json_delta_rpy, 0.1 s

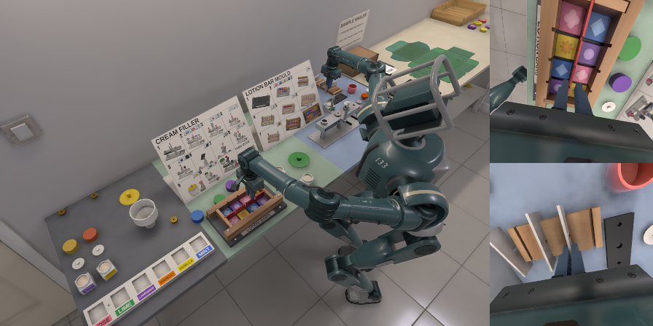R 127 -794 35, 0 0 -100, -63 78 0, 3. L 568 43 94, -1 0 -100, 65 -76 0, 13. Base. Camera 522 760 1056, 6 -68 -73, -100 -3 -5

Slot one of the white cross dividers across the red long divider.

{"right": {"position": {"x": 0.1, "y": 0.1, "z": 2.7}, "grip": 0.00}}
